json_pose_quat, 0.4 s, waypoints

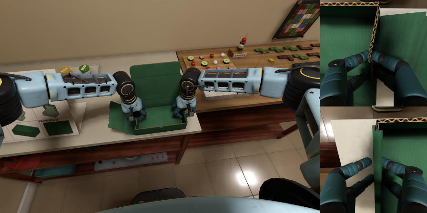R 473 -169 34, -1 -1 -100, 1 100 -1, 10, tips 19 -11 126, 19 16 128, -19 16 128, -19 -4 128. L 479 56 41, 0 -8 -100, -1 100 -8, 0, tips 18 1 128, 19 -12 128, -19 -6 127, -19 6 127. Base. Head -7 55. Camera 124 -11 605, 57 -7 -82, -13 -99 0
{"right": {"position": [0.473, -0.169, 0.034], "rotation": [0.003, -0.003, -1.000, 0.003], "gripper": 0.010, "thumb": [0.019, -0.011, 0.126], "index": [0.019, 0.016, 0.128], "middle": [-0.019, 0.016, 0.128], "ring": [-0.019, -0.004, 0.128]}, "left": {"position": [0.479, 0.056, 0.041], "rotation": [0.001, -0.007, 0.999, -0.038], "gripper": 0.000, "thumb": [0.018, 0.001, 0.128], "index": [0.019, -0.012, 0.128], "middle": [-0.019, -0.006, 0.127], "ring": [-0.019, 0.006, 0.127]}, "base": [0.000, 0.000, 0.000], "head": [-0.129, 0.952]}

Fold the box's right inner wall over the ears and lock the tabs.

{"right": {"position": [0.473, -0.168, 0.029], "rotation": [0.003, 0.001, -1.000, 0.002], "gripper": 0.021, "thumb": [0.019, -0.019, 0.129], "index": [0.019, 0.019, 0.128], "middle": [-0.019, 0.019, 0.128], "ring": [-0.019, 0.005, 0.124]}, "left": {"position": [0.480, 0.057, 0.035], "rotation": [-0.001, -0.007, 0.999, -0.037], "thumb": [0.019, -0.015, 0.118], "index": [0.018, 0.015, 0.113], "middle": [-0.020, 0.021, 0.107], "ring": [-0.020, -0.020, 0.109]}}
